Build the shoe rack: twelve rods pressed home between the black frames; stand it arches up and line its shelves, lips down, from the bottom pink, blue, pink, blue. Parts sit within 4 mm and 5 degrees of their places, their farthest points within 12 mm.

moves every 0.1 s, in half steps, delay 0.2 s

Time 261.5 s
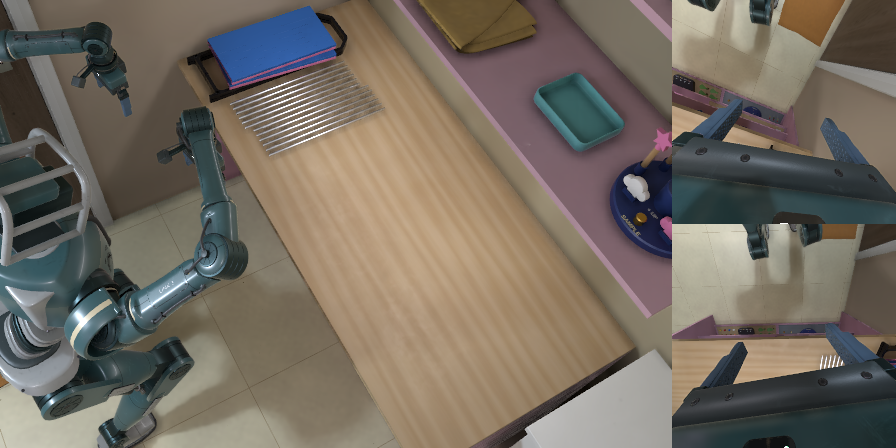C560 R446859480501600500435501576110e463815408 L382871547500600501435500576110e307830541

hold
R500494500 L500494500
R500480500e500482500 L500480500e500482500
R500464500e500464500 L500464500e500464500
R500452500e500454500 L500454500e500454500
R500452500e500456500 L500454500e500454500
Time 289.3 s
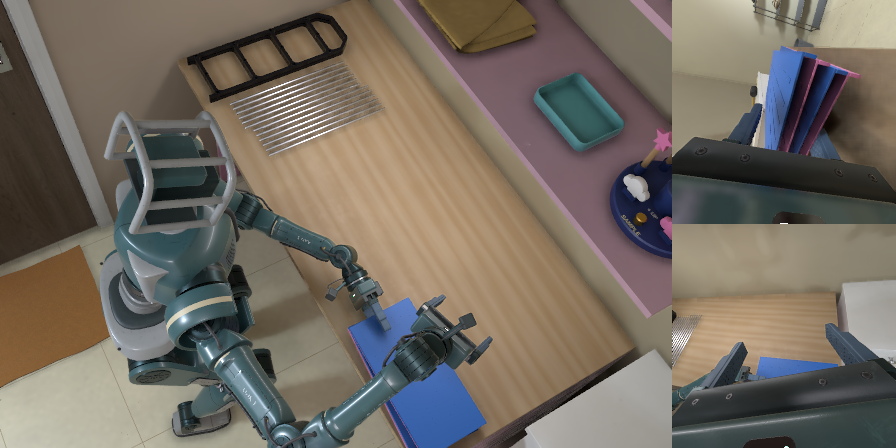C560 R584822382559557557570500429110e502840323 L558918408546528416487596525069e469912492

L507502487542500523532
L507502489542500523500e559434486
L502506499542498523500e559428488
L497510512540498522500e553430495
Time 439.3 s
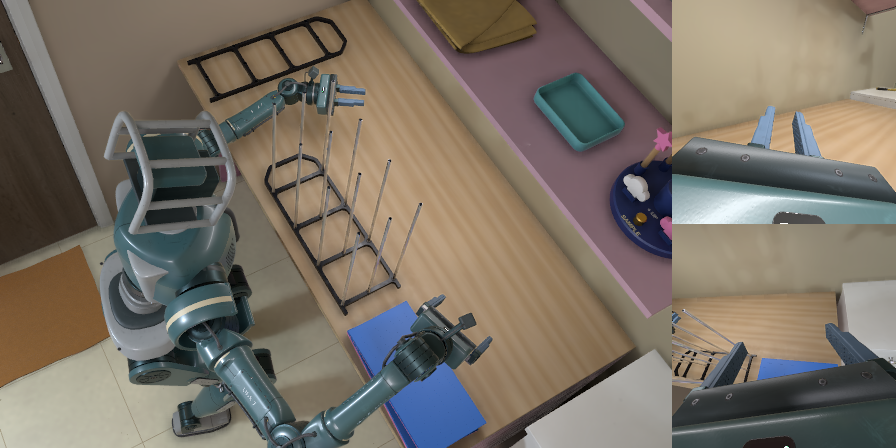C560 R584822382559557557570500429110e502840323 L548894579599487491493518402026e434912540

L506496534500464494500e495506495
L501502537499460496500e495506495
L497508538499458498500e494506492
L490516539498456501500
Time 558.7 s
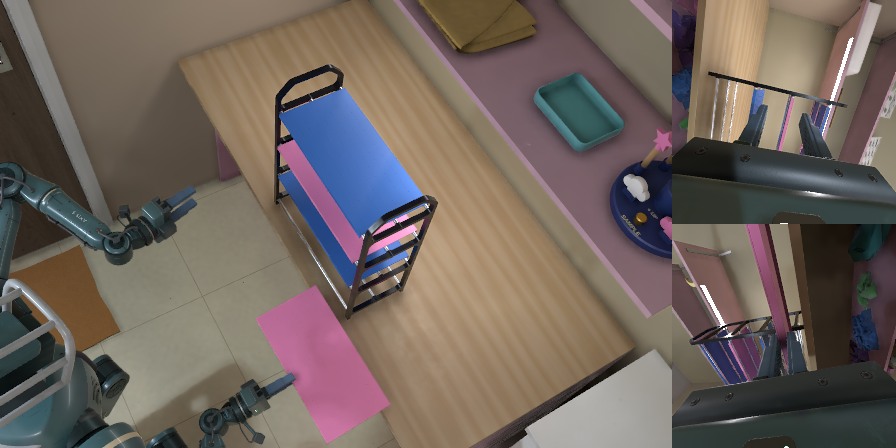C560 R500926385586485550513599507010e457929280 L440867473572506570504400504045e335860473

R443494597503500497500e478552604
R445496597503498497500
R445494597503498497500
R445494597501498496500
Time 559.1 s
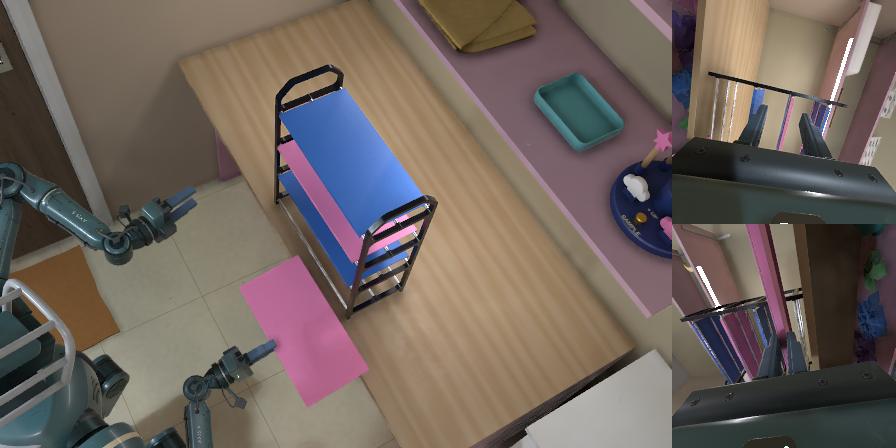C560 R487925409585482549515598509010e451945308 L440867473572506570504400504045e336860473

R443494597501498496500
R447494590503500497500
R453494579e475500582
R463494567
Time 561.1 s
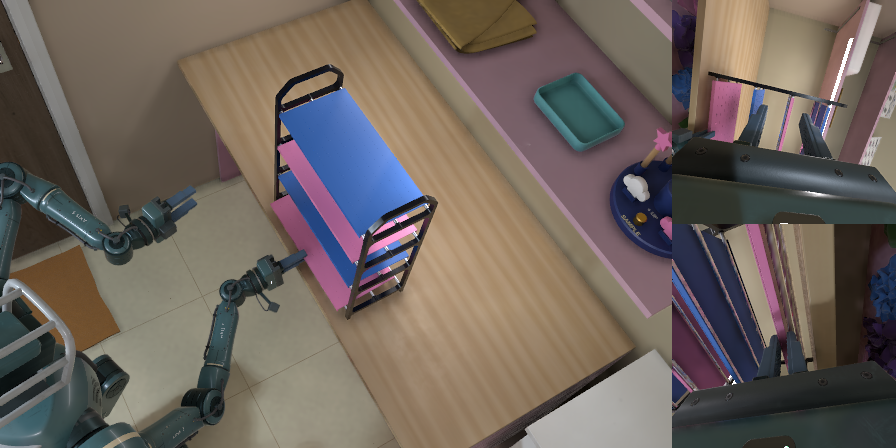C560 R508922466586488550510599507010e449928365 L440867473572506570504400504045e335860473

hold
hold
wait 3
R500506500
R502512500500502500500
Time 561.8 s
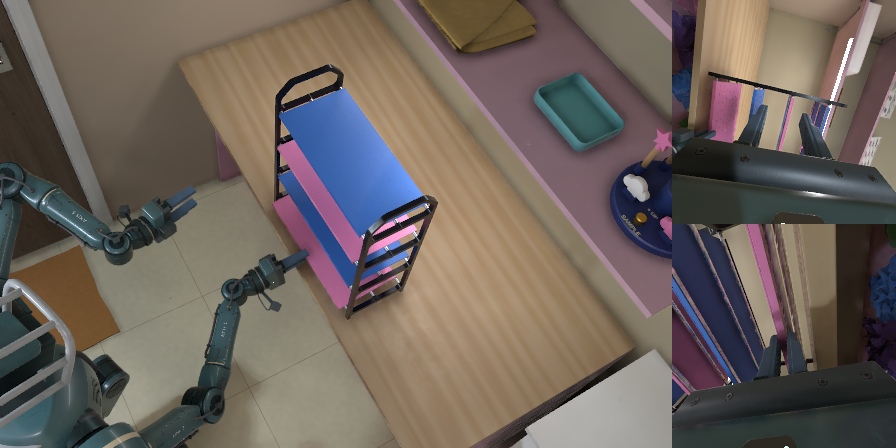C560 R509922466586488550511599507010e449928365 L440867473572506570504400504045e335860473

R503514503
R507508506500502500500
R513504507500500502500
R516504508499500504500
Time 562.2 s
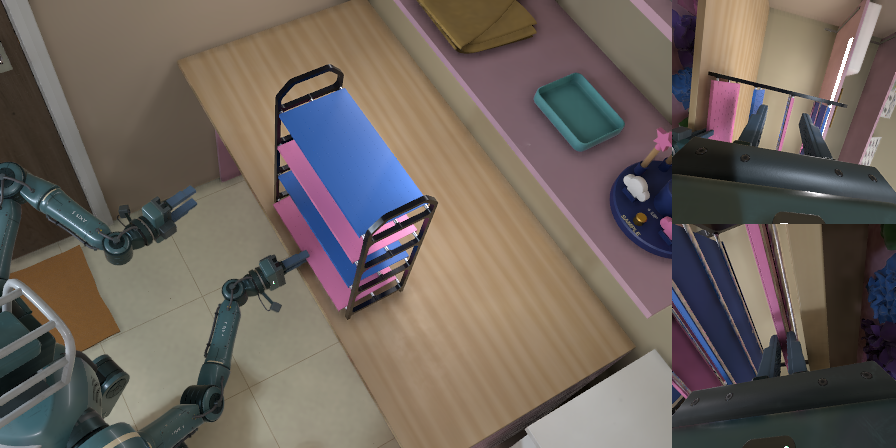C560 R509924467586488549510599507010e448927366 L440867473572506570504400504045e335860473

R513504505497500505500
R507504504496500509500
R505504503495500511500
R504504501496500509500
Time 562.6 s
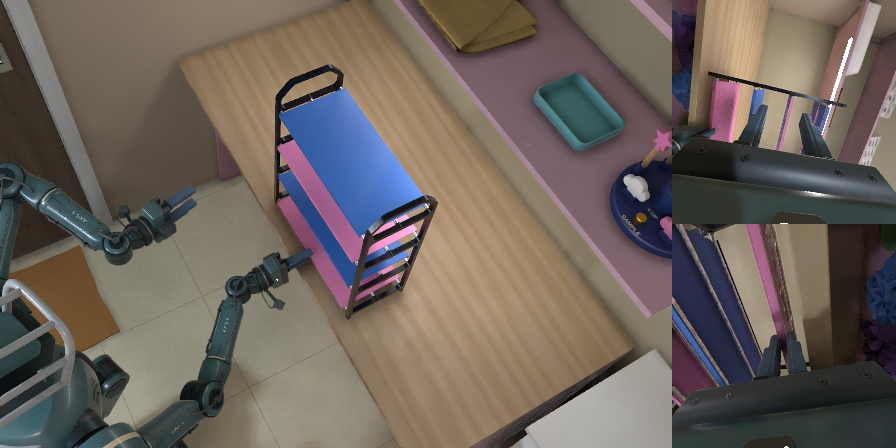C560 R512924468586491549508600505010e448925368 L440867473572506570504400504045e335860473

R500502500497498505500
hold
hold
R500504500500500502510
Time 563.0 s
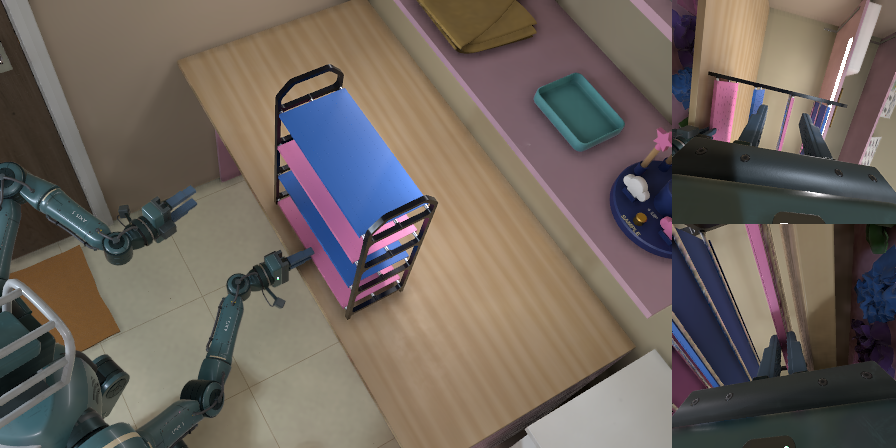C560 R512924469587497550503600502010e448925368 L440867473572506570504400504045e335860473

R500504500500500502509
hold
hold
hold
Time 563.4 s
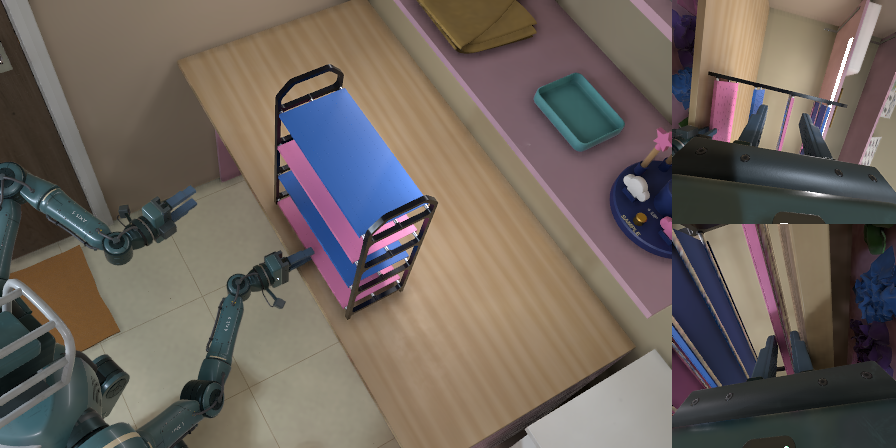C560 R512925469587498550502600502019e448925368 L440867473572506570504400504045e335860473

hold
R498498500
R489500493
R477500486
R460500478
R447494472e496534466
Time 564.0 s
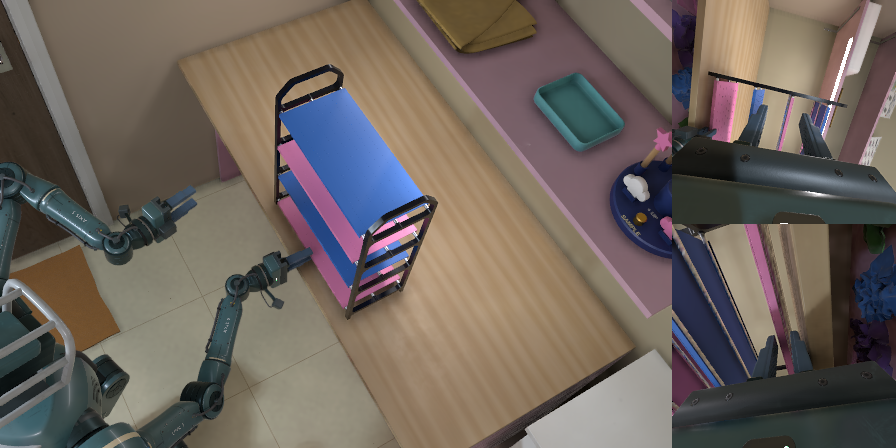C560 R510925468587498550502600502019e448926367 L440867473572506570504400504045e335860473

R438486466
R438476466
R453478474
R469482484
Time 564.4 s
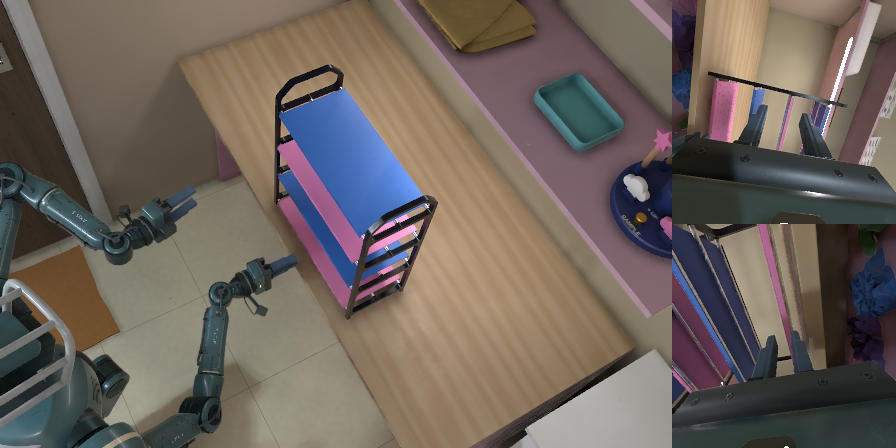C560 R499923461587498550501600502019e447933360 L440867473572506570504400504045e335860473

R485490492
hold
hold
hold
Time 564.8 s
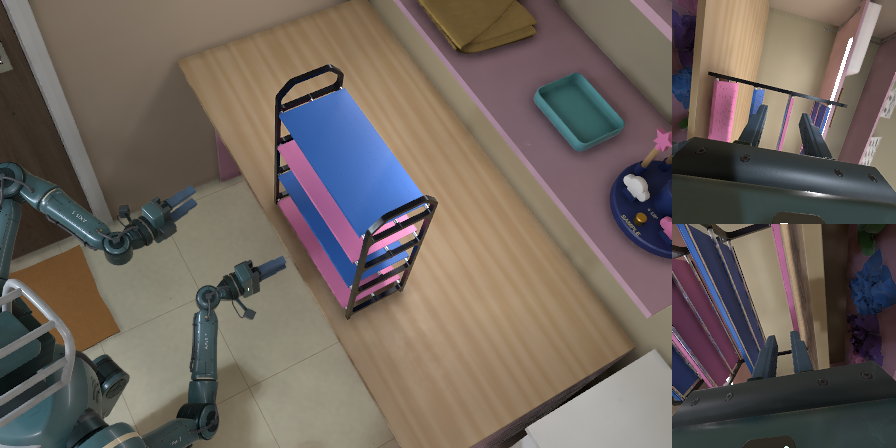C560 R493919458587498550501600502019e445937357 L440867473572506570504400504045e335860473

hold
R493494496500500500540
R482488489500500500540
R466478481500500500540
R451470473500500500538
R442466469
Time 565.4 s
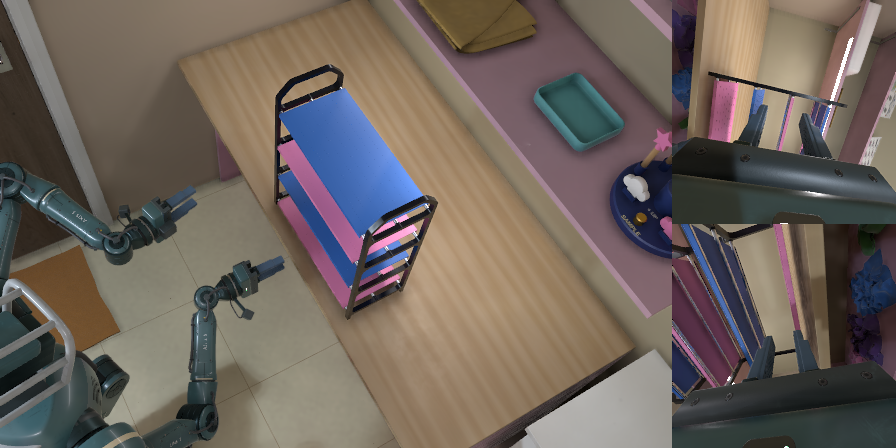C560 R491918457587498550501600502036e444938356 L440867473572506570504400504045e335860473

R444466469
R458474477
R474484487
R489492495
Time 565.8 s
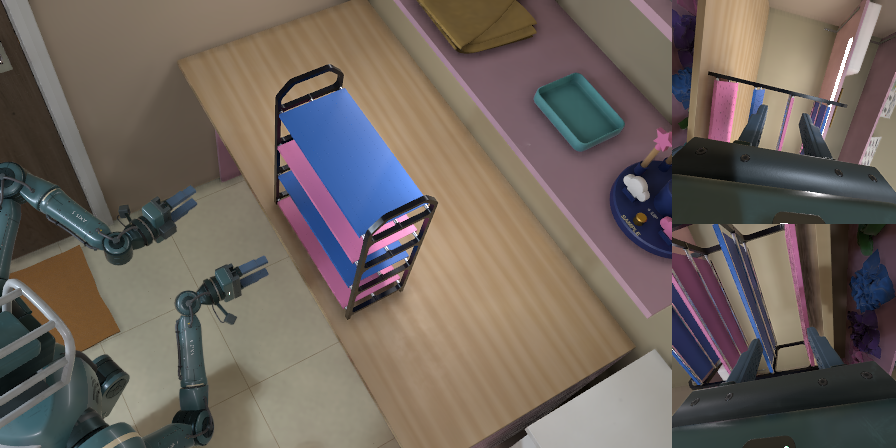C560 R480911450587498550501600502070e441941354 L440867473572506570504400504045e335860473

hold
R500500500
hold
hold
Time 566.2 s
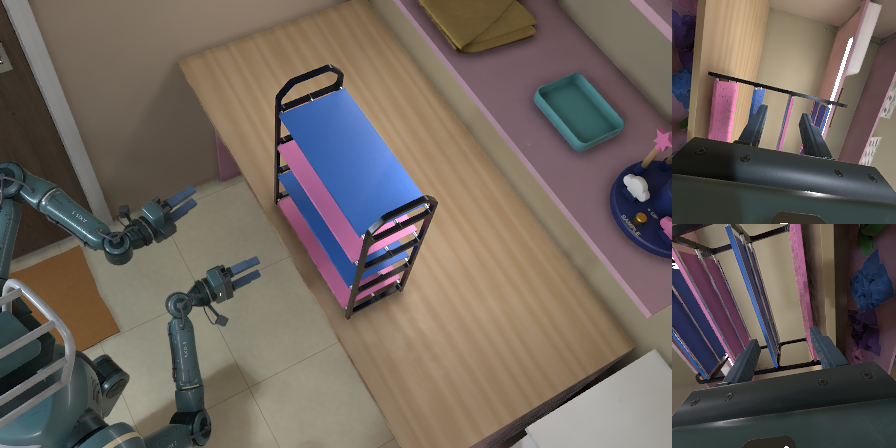C560 R477909449587498550501600502070e441941354 L440867473572506570504400504045e335860473

hold
hold
hold
hold
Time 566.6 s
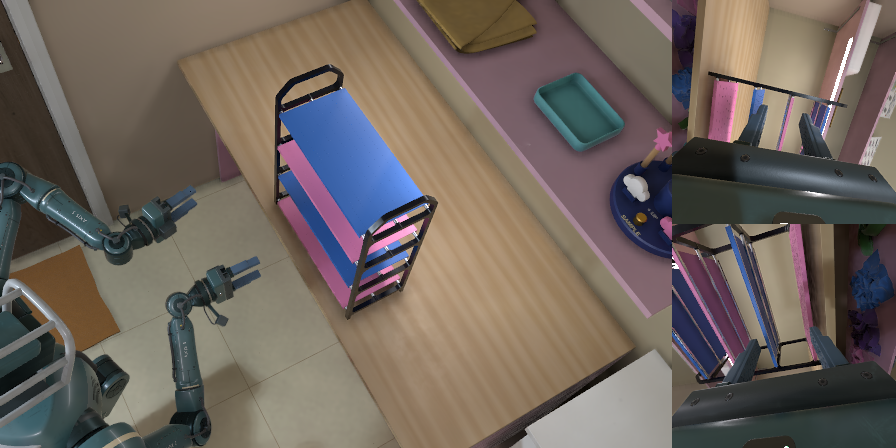C560 R477909449587498549501600502070e441941354 L440867473572506570504400504045e335860473

hold
hold
hold
hold
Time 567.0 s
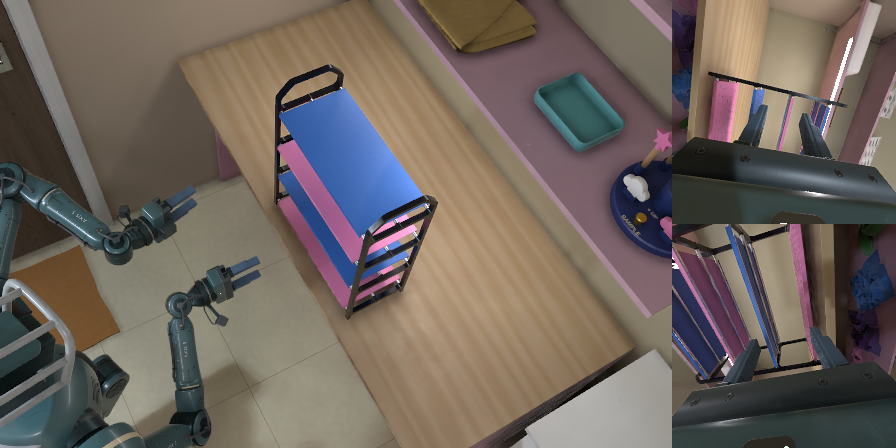C560 R477909449587498549501600502070e441941354 L440867473572506570504400504045e335860473

done
